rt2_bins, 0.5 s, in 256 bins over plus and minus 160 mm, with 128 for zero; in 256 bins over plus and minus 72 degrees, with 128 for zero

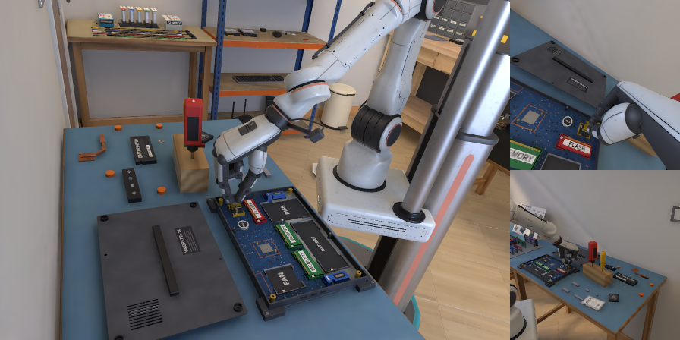R 420 341 853, 0 1 -100, 93 38 1, 0, tips 21 57 176, 24 77 178, 9 64 89, -15 60 80, -32 60 72. Base. Camera 360 1015 1345, 3 -85 -52, -99 -11 13

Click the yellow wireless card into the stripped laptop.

0 125 127 124 128 127 127 255 128 128 128 128 128 128 128 128 128 128 128 128 128 128 128 128 128 128
